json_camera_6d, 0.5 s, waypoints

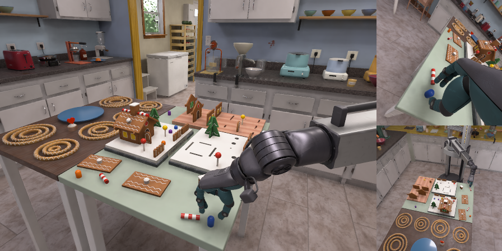R 61 215 542, -1 91 41, -85 -22 47, 33, tips 15 23 122, 24 71 123, 6 72 123, -8 32 78, -18 32 70. Base. Camera 452, 1 -91 -41
{"arm": {"position": [0.061, 0.215, 0.542], "rotation": [-0.519, 0.346, -0.782, -0.855, -0.223, 0.468], "gripper": 0.033, "thumb": [0.015, 0.023, 0.122], "index": [0.024, 0.071, 0.123], "middle": [0.006, 0.072, 0.123], "ring": [-0.008, 0.032, 0.078], "little": [-0.018, 0.032, 0.070]}, "base": [0.000, 0.000, 0.000]}

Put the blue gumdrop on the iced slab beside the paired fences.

{"arm": {"position": [0.060, 0.230, 0.548], "rotation": [-0.518, 0.344, -0.783, -0.855, -0.222, 0.468], "gripper": 0.030, "thumb": [0.015, 0.025, 0.122], "index": [0.024, 0.069, 0.123], "middle": [0.006, 0.071, 0.123], "ring": [-0.008, 0.031, 0.077], "little": [-0.018, 0.032, 0.070]}, "base": [0.000, 0.000, 0.000]}
